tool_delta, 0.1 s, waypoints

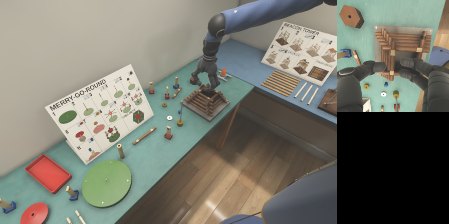R 205 673 838, 0 100 0, 72 0 -69, 31, tips 0 -28 159, 15 26 161, -15 26 160. Base. Camera 783, 1 72 69, 100 -1 0

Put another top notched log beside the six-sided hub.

R500500506500500500494t500505499i500495499m500496500 B500500500
